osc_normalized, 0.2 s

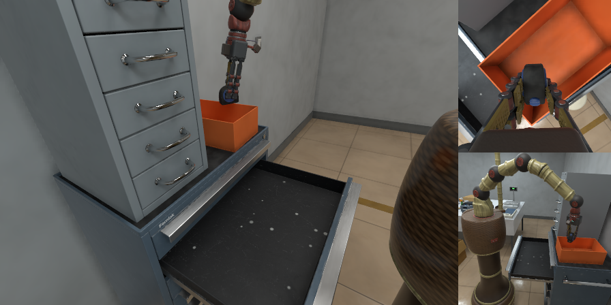R 689 406 386, -5 21 -98, 99 17 -1, 31. Camera -155 561 606, 86 -14 -49, -19 -98 -6

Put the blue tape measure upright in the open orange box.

[0.031, 0.030, -0.005, 0.000, 0.000, 0.000, 1.00]
